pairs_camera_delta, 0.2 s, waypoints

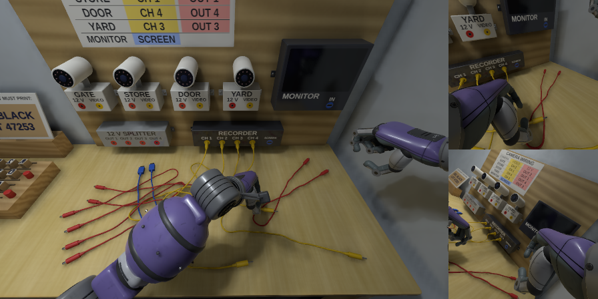R 309 19 431, -17 43 89, -40 -85 34, 13, tips 17 27 107, 17 66 108, 6 44 74, -10 40 66. L 96 141 522, 44 70 57, -13 67 -73, 12, tips 17 -28 107, 17 -67 108, 7 -43 74, -10 -40 66. Base. Head 0 43. Camera 514, 0 -74 -68

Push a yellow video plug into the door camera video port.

R: position x=-1 y=+0 z=+0 grip=+1 thumb thumb_x=+0 thumb_y=+0 thumb_z=+0 index index_x=+0 index_y=+0 index_z=+0 middle middle_x=+0 middle_y=+0 middle_z=+0 ring ring_x=+0 ring_y=+0 ring_z=+0 | L: position x=+1 y=+9 z=+8 rotation rx=-0.5 ry=+0.3 rz=-0.4 thumb thumb_x=+0 thumb_y=+0 thumb_z=+0 index index_x=+0 index_y=+0 index_z=+0 middle middle_x=+0 middle_y=+0 middle_z=+0 ring ring_x=+0 ring_y=+0 ring_z=+1 | base forward=+0 left=+0 turn_left=+0.0
